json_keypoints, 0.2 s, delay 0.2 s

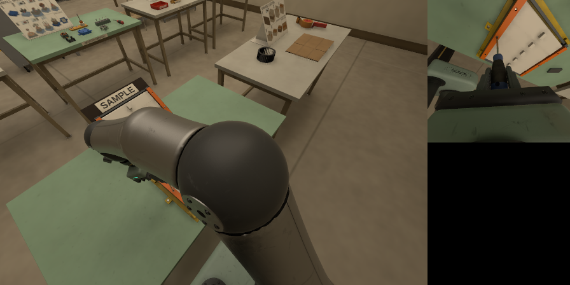R 71 483 197, 26 -30 -92, 75 66 0, 33. Base. Camera -11 197 712, 45 38 -81, 64 -77 0
{"arm": {"points": [39.0, 518.8, 307.3, 51.0, 465.3, 197.4, 90.5, 500.2, 197.4]}, "base": [0.0, 0.0, 0.000]}

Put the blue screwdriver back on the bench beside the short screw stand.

{"arm": {"points": [36.4, 516.0, 319.7, 55.6, 467.0, 209.7, 85.6, 497.6, 209.7]}, "base": [0.1, 0.0, 0.000]}
